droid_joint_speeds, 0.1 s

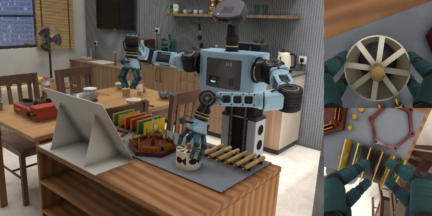R joints 70 85 -47 119 97 -101 105, 404 -354 239, 16 6 -98, 33 -94 0, 24, tips 19 -20 131, 19 20 131, -19 20 131, -19 -20 131. L joints 74 45 -82 103 65 -73 129, 537 139 66, 32 -12 -94, -35 -94 0, 88, tips 18 52 131, 19 -52 131, -19 -52 131, -19 50 131. Torso joints 694. Base. Camera 1582 962 590, -71 -66 -25, -68 73 2

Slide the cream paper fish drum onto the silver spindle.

[0.00, 0.00, 0.00, 0.00, 0.00, 0.00, 0.00, 0.78, 0.000, 0.000, 0.000, 0.000, 0.000, 0.000, 0.000, 0.000, 0.000, 0.000, 0.000, 0.000, 0.18, -0.02, 0.15, 0.08, 0.18, -0.27, 0.02, 0.37, 0.000, -0.028, -0.004, 0.000, 0.045, 0.000, 0.000, 0.044, 0.000, 0.000, -0.039, 0.000, 0.000, 0.000, 0.000, 0.00]
